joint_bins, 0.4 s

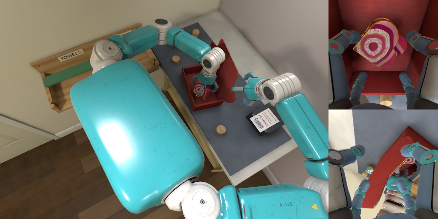R joints 89 53 -65 112 88 -71 -65, 460 -72 231, 28 37 -89, -83 56 -2, 72, tips 0 -43 123, 42 0 123, 0 42 123, -43 0 123. L joints 66 32 -58 106 -107 99 109, 409 79 75, 3 -5 -100, 88 48 0, 87, tips 0 51 123, 51 0 123, 0 -50 124, -50 0 123. Torso joints 427. Base. Camera 5 -165 830, 20 31 -93, 84 -54 1

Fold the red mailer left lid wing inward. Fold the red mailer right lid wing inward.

128 128 128 128 128 128 128 145 128 128 128 128 128 128 128 128 128 128 128 128 122 170 163 146 157 119 82 182 128 128 128 128 128 128 128 128 128 128 128 128 128 128 128 128
